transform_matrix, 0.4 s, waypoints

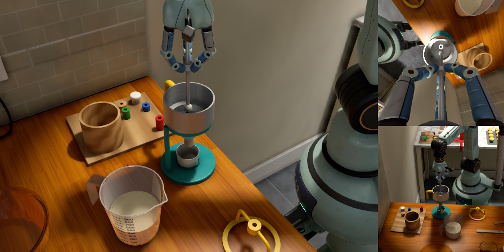R 362 -23 292, -1 0 -100, 84 -55 -1, 12, tips 0 -13 145, 13 7 146, -12 6 145. Base. Camera 410 620 713, -6 -74 -67, -100 7 0
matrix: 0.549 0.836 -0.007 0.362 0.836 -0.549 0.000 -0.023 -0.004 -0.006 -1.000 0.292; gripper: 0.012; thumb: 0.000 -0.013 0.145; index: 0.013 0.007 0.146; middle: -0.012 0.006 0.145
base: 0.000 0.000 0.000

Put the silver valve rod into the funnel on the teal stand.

matrix: 0.549 0.836 -0.007 0.362 0.836 -0.549 0.000 -0.023 -0.003 -0.006 -1.000 0.272; gripper: 0.000; thumb: 0.000 0.004 0.135; index: -0.012 -0.006 0.128; middle: 0.012 -0.007 0.129
